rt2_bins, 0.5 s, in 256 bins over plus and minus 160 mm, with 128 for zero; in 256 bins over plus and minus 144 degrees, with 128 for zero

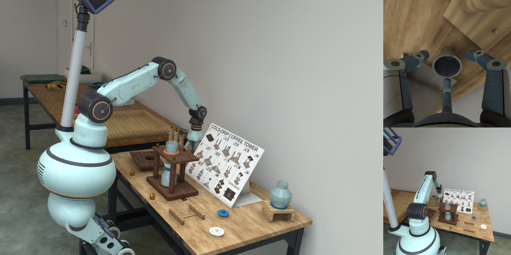R 556 77 62, 1 0 -100, 99 11 0, 77, tips 0 -47 146, 40 24 146, -40 23 146. Base. Camera -547 -1575 839, 52 80 -30, 85 -52 9

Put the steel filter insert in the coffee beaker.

0 128 128 128 128 128 128 187 128 146 126 109 117 125 146 117 125 128 128 128
